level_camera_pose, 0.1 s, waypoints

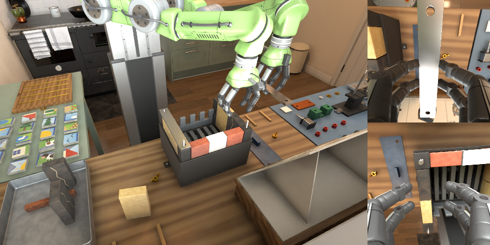R 168 415 573, -2 100 0, -94 -2 -34, 51, tips 18 -34 147, 18 33 147, -18 33 146, -18 -33 147. L 293 393 663, 0 100 0, 93 0 38, 26, tips 18 21 146, 18 -21 146, -18 -21 146, -18 21 146. Base. Camera 631, -1 64 77, 100 1 0
R542604393498600500406498466051t500500500i500500500m500500500r500500500 L573598416500600500593500538026t500500500i500500500m500500500r500500500 B500500500

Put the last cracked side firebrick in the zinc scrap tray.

R545605394500600500408500462051 L573598416501600500592499539011t500483493i500526489m500526489r500474489
